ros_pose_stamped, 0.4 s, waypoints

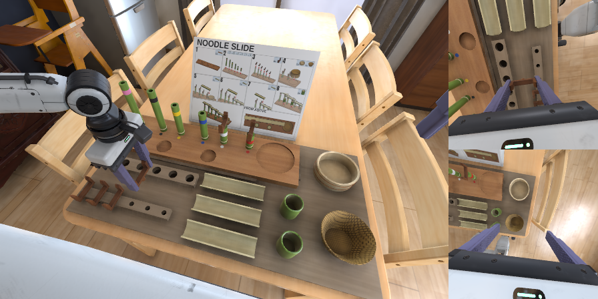R 409 -285 1073, 0 0 -100, 0 -100 0, 128. L 358 303 816, -1 0 -100, -100 1 1, 65. Base. Head 14 52. Camera 143 18 1279, 60 15 -79, 24 -97 0
right_pose: {position: {x: 0.4088, y: -0.2848, z: 1.0735}, orientation: {x: 1.000, y: 0.000, z: 0.000, w: 0.000}}
right_gripper: {position: 0.1280}
left_pose: {position: {x: 0.3576, y: 0.3035, z: 0.8157}, orientation: {x: 0.703, y: -0.711, z: -0.002, w: 0.002}}
left_gripper: {position: 0.0650}
base: {forward: 0.0000, left: 0.0000, turn_left: 0.000}
head: {pan: 0.246, tilt: 0.907}

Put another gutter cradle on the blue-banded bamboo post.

right_pose: {position: {x: 0.4087, y: -0.2847, z: 1.0735}, orientation: {x: 1.000, y: 0.000, z: 0.000, w: 0.000}}
left_pose: {position: {x: 0.4777, y: 0.2489, z: 0.8748}, orientation: {x: 0.703, y: -0.711, z: 0.000, w: -0.002}}
left_gripper: {position: 0.0550}
base: {forward: -0.0002, left: 0.0000, turn_left: 0.000}
head: {pan: 0.247, tilt: 0.905}
